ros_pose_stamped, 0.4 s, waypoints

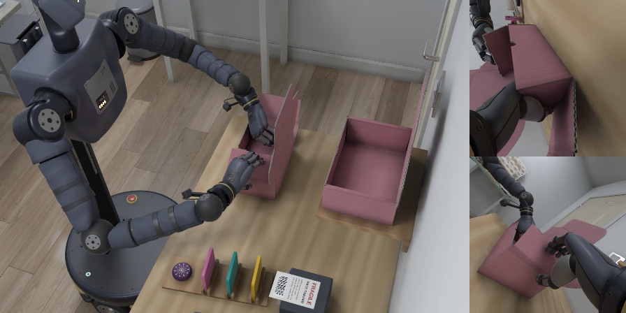R 571 -31 110, 32 61 -72, -3 77 64, 55, tips 15 12 125, 21 82 126, 4 82 126, -13 81 122, -27 84 109. L 583 192 24, 75 12 -65, -11 99 5, 0, tips 12 -41 124, 21 -54 125, 4 -54 125, -13 -54 121, -27 -53 109. Base. Camera 931 -977 1313, -26 61 -74, 94 33 -6
right_pose: {position: {x: 0.5707, y: -0.0311, z: 0.1096}, orientation: {x: 0.041, y: 0.927, z: 0.337, w: 0.158}}
right_gripper: {position: 0.0546}
right_thumb: {thumb_x: 0.0154, thumb_y: 0.0121, thumb_z: 0.1246}
right_index: {index_x: 0.0210, index_y: 0.0818, index_z: 0.1255}
right_middle: {middle_x: 0.0040, middle_y: 0.0817, middle_z: 0.1257}
right_ring: {ring_x: -0.0127, ring_y: 0.0814, ring_z: 0.1217}
right_little: {little_x: -0.0275, little_y: 0.0838, little_z: 0.1092}
left_pose: {position: {x: 0.5827, y: 0.1922, z: 0.0241}, orientation: {x: -0.038, y: 0.908, z: 0.046, w: 0.414}}
left_gripper: {position: 0.0000}
left_thumb: {thumb_x: 0.0122, thumb_y: -0.0407, thumb_z: 0.1239}
left_index: {index_x: 0.0210, index_y: -0.0539, index_z: 0.1251}
left_middle: {middle_x: 0.0036, middle_y: -0.0541, middle_z: 0.1248}
left_ring: {ring_x: -0.0126, ring_y: -0.0541, ring_z: 0.1214}
left_little: {little_x: -0.0272, little_y: -0.0526, little_z: 0.1091}
base: {forward: 0.0000, left: 0.0000, turn_left: 0.000}

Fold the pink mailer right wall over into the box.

right_pose: {position: {x: 0.5717, y: -0.0134, z: 0.0870}, orientation: {x: 0.045, y: 0.921, z: 0.354, w: 0.156}}
right_gripper: {position: 0.0545}
right_thumb: {thumb_x: 0.0155, thumb_y: 0.0127, thumb_z: 0.1250}
right_index: {index_x: 0.0218, index_y: 0.0812, index_z: 0.1256}
right_middle: {middle_x: 0.0040, middle_y: 0.0814, middle_z: 0.1257}
right_ring: {ring_x: -0.0127, ring_y: 0.0813, ring_z: 0.1216}
left_pose: {position: {x: 0.5850, y: 0.1957, z: 0.0086}, orientation: {x: -0.037, y: 0.905, z: 0.047, w: 0.421}}
left_thumb: {thumb_x: 0.0161, thumb_y: -0.0560, thumb_z: 0.1183}
left_index: {index_x: 0.0205, index_y: -0.0474, index_z: 0.1227}
left_middle: {middle_x: 0.0039, middle_y: -0.0504, middle_z: 0.1227}
left_ring: {ring_x: -0.0124, ring_y: -0.0528, ring_z: 0.1210}
left_little: {little_x: -0.0275, little_y: -0.0512, little_z: 0.1090}
